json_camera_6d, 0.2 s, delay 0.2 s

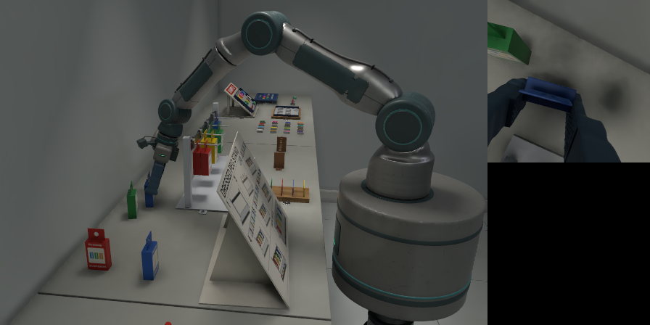R -285 70 1414, -32 90 31, -5 -34 94, 49. Base. Camera 611, 1 -94 -34
{"arm": {"position": [-0.285, 0.070, 1.414], "rotation": [-0.947, -0.279, -0.156, -0.053, -0.343, 0.938], "gripper": 0.049}, "base": [0.000, 0.000, 0.000]}

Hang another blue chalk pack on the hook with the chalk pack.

{"arm": {"position": [-0.284, 0.056, 1.409], "rotation": [-0.948, -0.278, -0.156, -0.054, -0.343, 0.938], "gripper": 0.039}, "base": [0.000, 0.000, 0.000]}
